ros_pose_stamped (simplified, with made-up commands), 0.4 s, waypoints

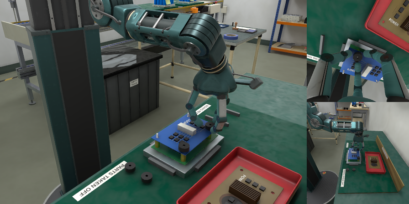R 464 180 85, 1 0 -100, 17 -99 0, 35, tips 0 -26 152, 22 13 152, -22 13 152. Base. Camera 849 -243 428, -75 49 -46, 55 84 0
pose: {position: {x: 0.4639, y: 0.1800, z: 0.0851}, orientation: {x: 0.996, y: 0.084, z: 0.004, w: 0.001}}
gripper: {position: 0.0347}
thumb: {thumb_x: 0.0000, thumb_y: -0.0265, thumb_z: 0.1522}
index: {index_x: 0.0220, index_y: 0.0127, index_z: 0.1524}
middle: {middle_x: -0.0217, middle_y: 0.0125, middle_z: 0.1523}
base: {forward: 0.0000, left: 0.0000, turn_left: 0.000}

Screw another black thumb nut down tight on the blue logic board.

pose: {position: {x: 0.4651, y: 0.1802, z: 0.0848}, orientation: {x: 0.863, y: 0.505, z: 0.004, w: 0.002}}
gripper: {position: 0.0359}
thumb: {thumb_x: 0.0000, thumb_y: -0.0264, thumb_z: 0.1523}
index: {index_x: 0.0226, index_y: 0.0127, index_z: 0.1525}
middle: {middle_x: -0.0227, middle_y: 0.0130, middle_z: 0.1526}
